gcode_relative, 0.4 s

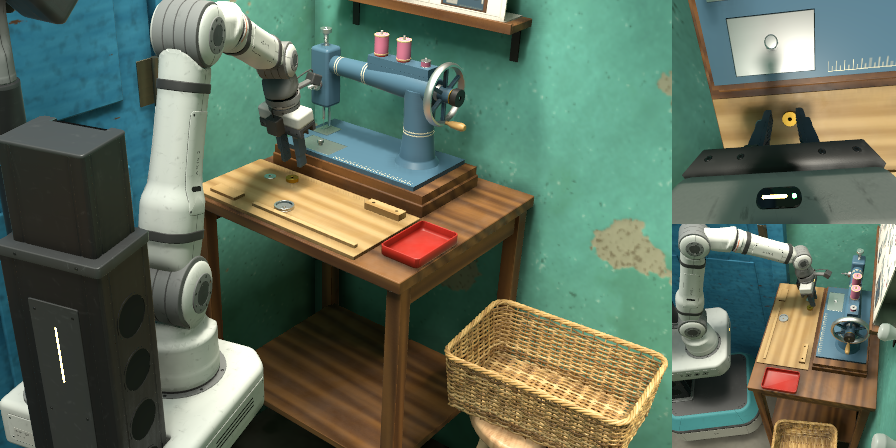R 568 20 56, 20 -6 -98, -30 -95 -1, 33. Base. Camera -974 -716 793, 82 34 -46, 39 -92 1

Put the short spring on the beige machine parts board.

G91 G1 X21.7 Y4.3 Z22.2 A-5.4 B-16.1 C0.7 S23.8
